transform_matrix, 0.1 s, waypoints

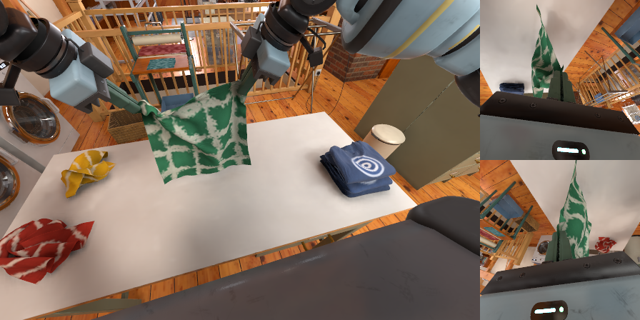R 546 -123 1129, 36 37 -86, -93 17 -32, 2. L 544 119 1123, 36 -34 -87, 93 19 32, 2. Base. Head -15 50. Camera 183 -20 1318, 62 -17 -77, -26 -97 0
right matrix: -0.023 -0.932 0.362 0.546 -0.914 0.166 0.370 -0.123 -0.405 -0.322 -0.856 1.129; gripper: 0.002
left matrix: -0.057 0.930 0.364 0.544 0.921 0.190 -0.340 0.119 -0.385 0.316 -0.867 1.123; gripper: 0.002
base: 0.000 0.000 0.000
head: -0.261 0.873

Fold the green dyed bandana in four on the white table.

right matrix: -0.003 -0.914 0.406 0.571 -0.942 0.140 0.307 -0.131 -0.337 -0.382 -0.861 1.124; gripper: 0.000
left matrix: -0.020 0.914 0.405 0.568 0.949 0.145 -0.280 0.125 -0.314 0.379 -0.871 1.118; gripper: 0.005
head: -0.258 0.868
